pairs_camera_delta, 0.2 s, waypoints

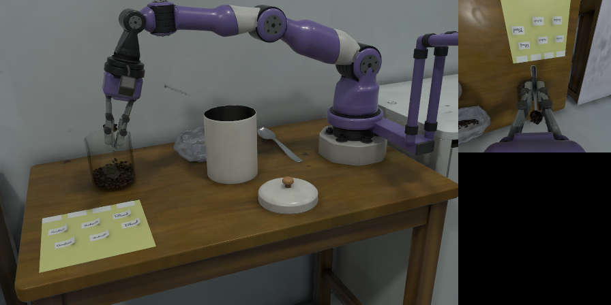R -209 -28 833, -21 94 28, -92 -10 -37, 7. Camera 419, -4 -92 -39

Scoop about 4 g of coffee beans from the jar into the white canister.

position x=+15 y=-9 z=-5 rotation rx=+2.7 ry=+0.4 rz=-1.3 grip=-7
